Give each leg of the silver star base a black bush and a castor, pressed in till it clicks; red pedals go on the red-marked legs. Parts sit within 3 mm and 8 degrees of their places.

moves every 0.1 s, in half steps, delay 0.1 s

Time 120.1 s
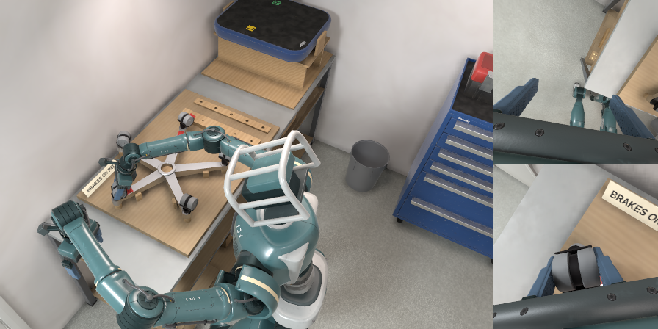C549 R384836502460591487470500596052e480781525 L397775399499600500530500595110e448734345

R500506500503502501500
R500514500503502503500
R500518500503500503500
R500518500501498504500
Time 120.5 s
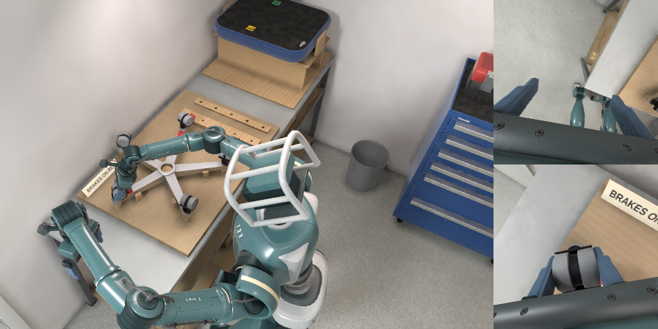C549 R384838502458590489471499596052e480782525 L397775399499600500530500595110e448734345

R499522498501500504500
R497528499499500504500
R496534499496500499500
R494534500491500497500
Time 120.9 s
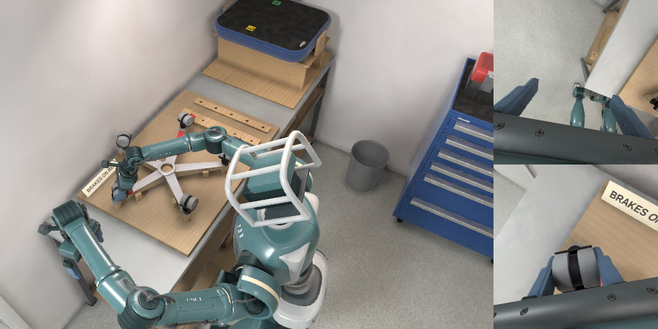C549 R384838502456589488471498596052e481783526 L397775399499600500531500595110e448734345

hold
R496536499
hold
hold
